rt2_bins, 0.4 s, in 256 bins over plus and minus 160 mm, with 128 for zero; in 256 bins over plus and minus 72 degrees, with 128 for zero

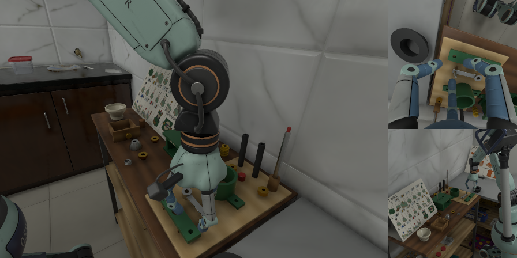R 359 -272 82, 1 -1 -100, 24 97 0, 49, tips 0 -31 147, 28 16 147, -29 16 147. Base. Camera 196 -485 394, 51 73 -45, 83 -55 4

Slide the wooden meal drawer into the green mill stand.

0 130 206 129 128 128 155 199 128 133 127 123 125 126 132 125 126 128 128 128
